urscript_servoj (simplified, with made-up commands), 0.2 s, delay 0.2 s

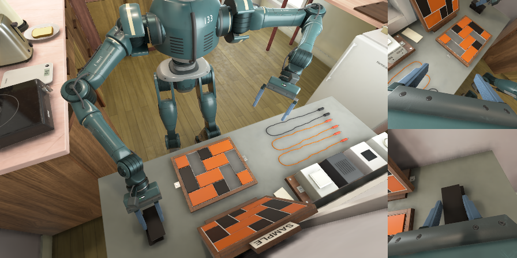R joints 73 44 -93 72 -125 32 38, 677 -275 54, 69 13 -71, 18 -98 0, 49. L joints 98 83 -102 126 -85 47 -11, 421 238 189, 40 -50 -77, -78 -62 0, 110. Torso joints 383. Base. Camera 807 -175 739, -55 15 -82, 25 97 1
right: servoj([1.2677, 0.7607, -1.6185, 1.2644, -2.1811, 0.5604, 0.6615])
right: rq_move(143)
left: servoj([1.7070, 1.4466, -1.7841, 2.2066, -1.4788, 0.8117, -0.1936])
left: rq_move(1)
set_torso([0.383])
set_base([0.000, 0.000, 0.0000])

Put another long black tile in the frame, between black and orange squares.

right: servoj([1.2320, 0.8026, -1.5932, 1.6027, -2.4960, 0.7733, 1.0276])
right: rq_move(160)
left: servoj([1.7056, 1.4462, -1.7852, 2.2067, -1.4809, 0.8100, -0.1931])
left: rq_move(0)
set_base([0.000, 0.000, -0.0001])
